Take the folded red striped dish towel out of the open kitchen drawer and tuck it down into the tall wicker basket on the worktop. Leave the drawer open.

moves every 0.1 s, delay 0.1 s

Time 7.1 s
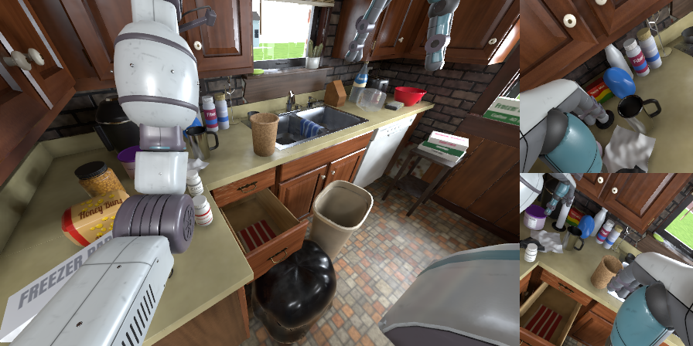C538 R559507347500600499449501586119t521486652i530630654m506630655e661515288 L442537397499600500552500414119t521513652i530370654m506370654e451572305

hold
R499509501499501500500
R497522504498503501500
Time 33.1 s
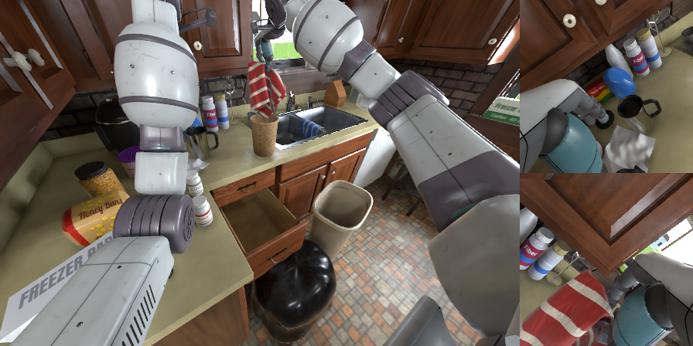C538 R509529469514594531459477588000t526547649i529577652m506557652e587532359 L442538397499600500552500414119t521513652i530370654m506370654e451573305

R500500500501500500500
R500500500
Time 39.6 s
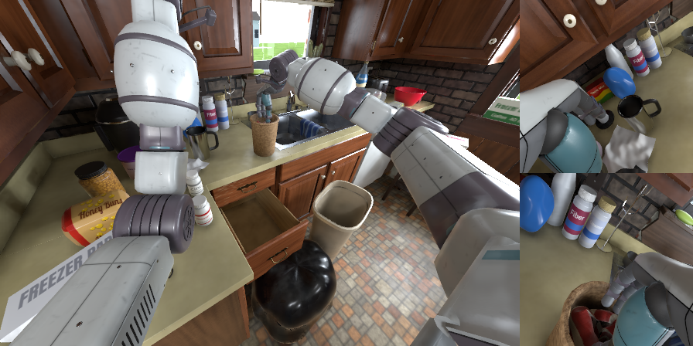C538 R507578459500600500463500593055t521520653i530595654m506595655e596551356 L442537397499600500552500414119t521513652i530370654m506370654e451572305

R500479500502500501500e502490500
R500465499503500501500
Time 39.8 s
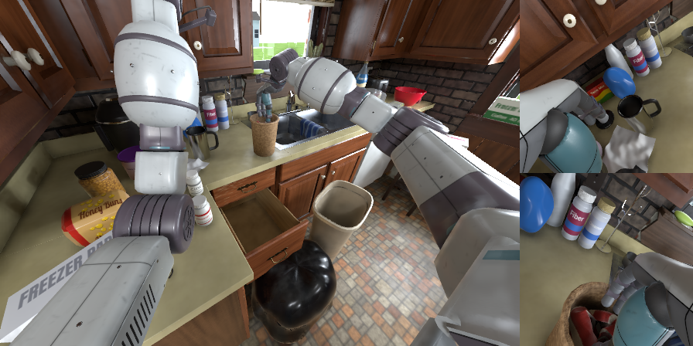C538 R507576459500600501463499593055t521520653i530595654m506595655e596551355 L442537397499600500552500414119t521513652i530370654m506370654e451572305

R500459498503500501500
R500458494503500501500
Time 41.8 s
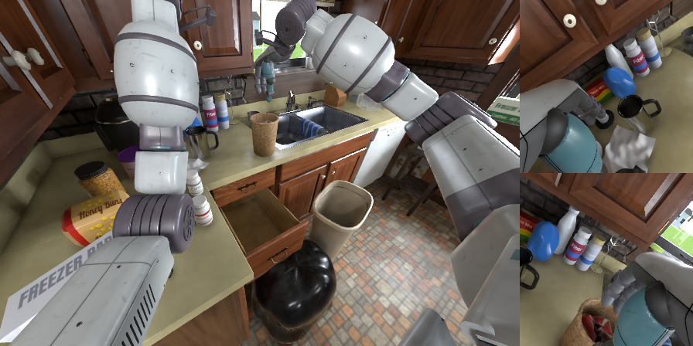C538 R506544431496599512464487592055t521520653i530595654m506595655e610541350 L442537397499600500552500414119t521513652i530370654m506370654e451572305

done
